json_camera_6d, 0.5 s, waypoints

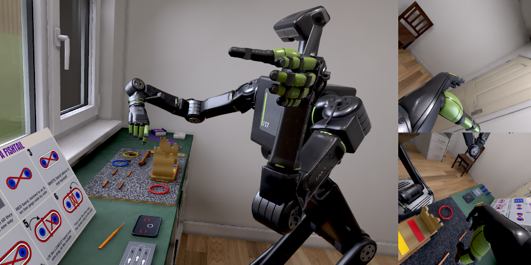R -223 37 1200, -9 96 25, 35 26 -90, 35, tips 15 12 111, 15 81 112, 6 44 74, -10 40 66, -22 39 59. L 81 -104 436, -90 -5 -44, -39 -38 84, 96, tips 15 12 123, 21 -106 124, 4 -106 125, -13 -107 122, -28 -104 102. Base. Camera 515, 10 -97 -24
{"right": {"position": [-0.223, 0.037, 1.200], "rotation": [0.932, -0.004, 0.363, 0.351, 0.264, -0.898], "gripper": 0.035, "thumb": [0.015, 0.012, 0.111], "index": [0.015, 0.081, 0.112], "middle": [0.006, 0.044, 0.074], "ring": [-0.010, 0.040, 0.066], "little": [-0.022, 0.039, 0.059]}, "left": {"position": [0.081, -0.104, 0.436], "rotation": [0.208, -0.924, -0.322, -0.386, -0.380, 0.841], "gripper": 0.096, "thumb": [0.015, 0.012, 0.123], "index": [0.021, -0.106, 0.124], "middle": [0.004, -0.106, 0.125], "ring": [-0.013, -0.107, 0.122], "little": [-0.028, -0.104, 0.102]}, "base": [0.000, 0.000, 0.000]}

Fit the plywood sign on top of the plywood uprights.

{"right": {"position": [-0.222, 0.036, 1.197], "rotation": [0.932, -0.004, 0.362, 0.349, 0.265, -0.899], "gripper": 0.035, "thumb": [0.015, 0.012, 0.111], "index": [0.015, 0.082, 0.112], "middle": [0.006, 0.044, 0.074], "ring": [-0.010, 0.040, 0.065], "little": [-0.021, 0.039, 0.059]}, "left": {"position": [0.082, -0.101, 0.432], "rotation": [0.209, -0.922, -0.326, -0.385, -0.384, 0.839], "gripper": 0.096, "thumb": [0.015, 0.012, 0.123], "index": [0.021, -0.106, 0.124], "middle": [0.004, -0.106, 0.125], "ring": [-0.013, -0.107, 0.122], "little": [-0.028, -0.104, 0.102]}, "base": [-0.002, -0.035, -0.060]}
